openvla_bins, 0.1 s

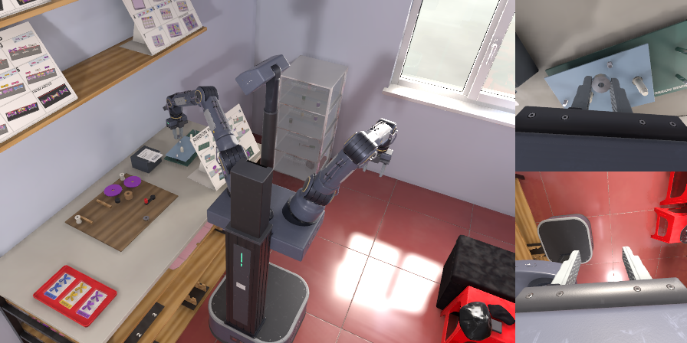R 506 -3 1808, -4 77 64, 89 33 -33, 62. L -443 -200 2308, -4 77 63, 73 -41 55, 27. Base. Camera 1441, 4 -77 -64

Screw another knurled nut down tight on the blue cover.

128 128 128 128 128 128 144 128 131 134 128 128 128 37 128 128 128
